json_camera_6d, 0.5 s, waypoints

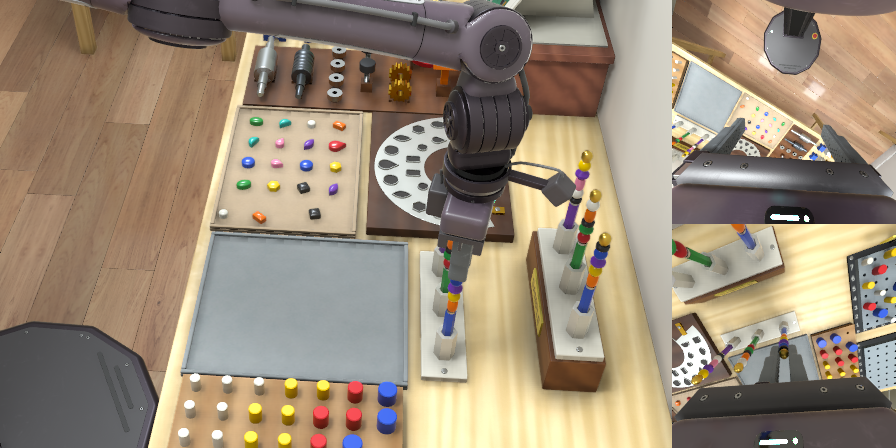R 142 45 1049, -3 72 69, -28 66 -70, 12. L -288 -399 1147, -2 72 69, -42 -63 65, 110. Base. Camera 922, 2 -72 -69
{"right": {"position": [0.142, 0.045, 1.049], "rotation": [0.959, 0.212, -0.187, -0.281, 0.658, -0.699], "gripper": 0.012}, "left": {"position": [-0.288, -0.399, 1.147], "rotation": [-0.905, 0.279, -0.321, -0.425, -0.634, 0.646], "gripper": 0.110}, "base": [0.000, 0.000, 0.000]}

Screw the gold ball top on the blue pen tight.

{"right": {"position": [0.141, 0.046, 1.049], "rotation": [0.198, 0.680, -0.706, -0.980, 0.120, -0.160], "gripper": 0.007}, "left": {"position": [-0.288, -0.400, 1.146], "rotation": [-0.905, 0.279, -0.321, -0.425, -0.634, 0.646], "gripper": 0.110}, "base": [0.000, 0.000, 0.000]}
